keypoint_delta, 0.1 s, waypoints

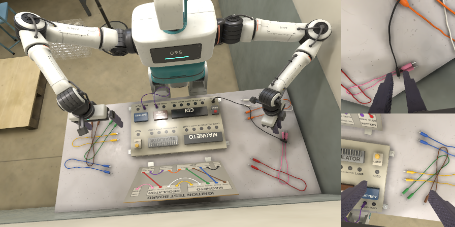R -349 757 249, 0 100 0, -100 0 -6, 128. L 438 920 262, 43 87 -25, 55 -3 83, 21. Base. Camera 1017, -8 93 36, 100 9 0

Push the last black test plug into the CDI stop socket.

R500500500500501500500501500 L525534486534468473534466472 B500500500
